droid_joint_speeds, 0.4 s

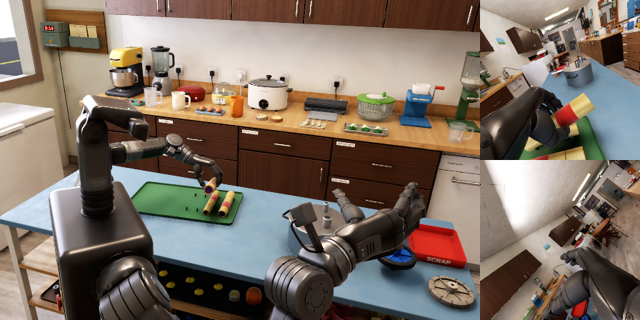R joints 31 58 35 128 -115 61 -81, 397 -367 524, 67 73 12, 70 -68 23, 96, tips 15 -12 123, 21 106 124, 4 106 125, -13 107 122, -28 104 102. L joints 61 82 -63 73 145 -60 -56, 473 468 133, 11 -46 -88, -81 47 -35, 31, tips 16 -25 124, 21 -72 125, 3 -71 125, -13 -71 122, -28 -69 109. Torso joints 286. Base. Camera -71 -755 821, 44 81 -40, 88 -47 3

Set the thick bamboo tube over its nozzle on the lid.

[0.02, 0.02, -0.01, -0.01, 0.01, 0.00, 0.01, 0.00, 0.000, 0.000, 0.000, 0.000, 0.000, 0.000, 0.000, 0.000, 0.000, 0.000, 0.000, 0.000, 0.000, 0.000, 0.000, 0.28, -0.17, -0.18, 0.32, 0.05, 0.33, 0.79, 0.82, 0.000, 0.000, 0.000, 0.000, 0.000, 0.000, 0.000, 0.000, 0.000, 0.000, 0.000, 0.000, 0.000, 0.000, 0.000, -0.005, 0.000, 0.000, 0.000]
